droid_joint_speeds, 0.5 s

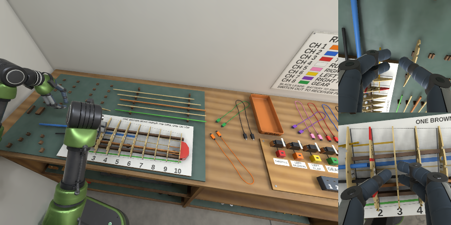R joints -7 -3 131 43 -105 99, 459 -96 101, 37 7 -93, 19 -98 0, 9, tips 0 -14 146, 12 12 147, -12 13 147. L joints -11 6 123 -8 -90 -156, 518 133 100, 3 -15 -99, 97 22 -1, 13, tips 0 16 146, 12 -14 146, -12 -14 147. Torso joints 619. Base. Camera 225 -468 650, 59 17 -79, 33 -94 4

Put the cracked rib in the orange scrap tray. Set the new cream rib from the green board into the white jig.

[-0.24, -0.01, -0.03, -0.13, 0.16, 0.12, 0.93, 0.000, 0.000, 0.000, 0.000, 0.000, 0.000, 0.000, 0.000, 0.000, -0.14, 0.23, -0.43, -0.03, 0.23, 0.14, 0.90, 0.000, 0.000, 0.000, 0.000, 0.000, 0.000, 0.000, 0.000, 0.000, 0.000, 0.000, 0.000, 0.000]
